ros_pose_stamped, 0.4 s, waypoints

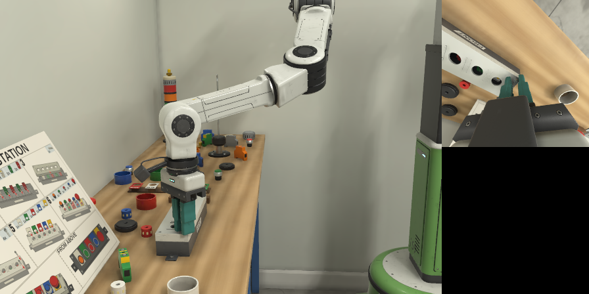R 629 543 66, 0 0 -100, -72 69 0, 16. Base. Camera 435 1451 459, 12 -97 -23, -99 -12 -3
pose: {position: {x: 0.6291, y: 0.5430, z: 0.0664}, orientation: {x: -0.392, y: 0.920, z: -0.002, w: 0.001}}
gripper: {position: 0.0156}
base: {forward: 0.0000, left: 0.0000, turn_left: 0.000}

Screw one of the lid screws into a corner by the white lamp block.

pose: {position: {x: 0.6289, y: 0.5430, z: 0.0658}, orientation: {x: -0.748, y: 0.664, z: -0.002, w: 0.001}}
